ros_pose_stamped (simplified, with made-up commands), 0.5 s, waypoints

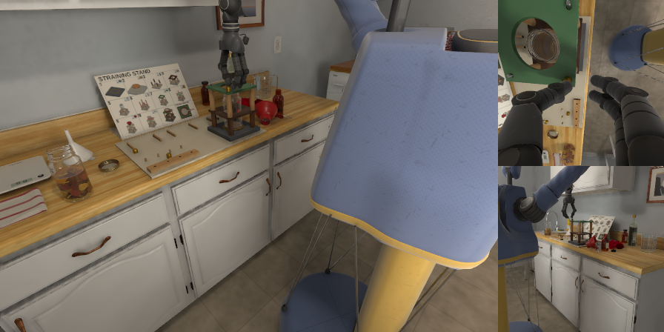R 593 -62 1179, 5 -2 -100, -96 26 -6, 30, tips 0 -27 176, 15 26 178, -15 26 178. Base. Camera -36 776 1426, 48 -71 -52, -84 -54 -2
pose: {position: {x: 0.5926, y: -0.0621, z: 1.1788}, orientation: {x: -0.606, y: 0.795, z: -0.025, w: 0.014}}
gripper: {position: 0.0300}
thumb: {thumb_x: 0.0000, thumb_y: -0.0268, thumb_z: 0.1764}
index: {index_x: 0.0152, index_y: 0.0257, index_z: 0.1781}
middle: {middle_x: -0.0152, middle_y: 0.0257, middle_z: 0.1778}
base: {forward: 0.0000, left: 0.0000, turn_left: 0.000}

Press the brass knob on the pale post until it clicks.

pose: {position: {x: 0.5921, y: -0.0614, z: 1.1694}, orientation: {x: -0.606, y: 0.795, z: -0.025, w: 0.013}}
thumb: {thumb_x: 0.0000, thumb_y: -0.0269, thumb_z: 0.1764}
index: {index_x: 0.0152, index_y: 0.0256, index_z: 0.1782}
middle: {middle_x: -0.0152, middle_y: 0.0257, middle_z: 0.1777}
